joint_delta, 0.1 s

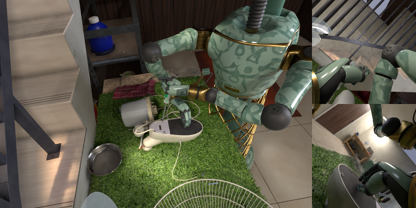R joints 102 18 -12 131 -71 83 -37, 286 -112 101, 36 35 -86, 37 79 48, 6, tips 12 31 103, 18 50 105, 4 50 105. L joints 78 1 71 108 141 -47 -156, 284 -222 298, -27 -96 6, -96 26 -8, 0, tips 30 -57 88, 15 -31 52, 5 -31 50. Torso joints 477. Camera 730 144 740, -52 -48 -71, -60 79 -10

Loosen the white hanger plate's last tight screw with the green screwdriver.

R491500504488502496504521t502479503i500499500m500500500 L431405516481580257405500t498496497i501497496m500497497 T499
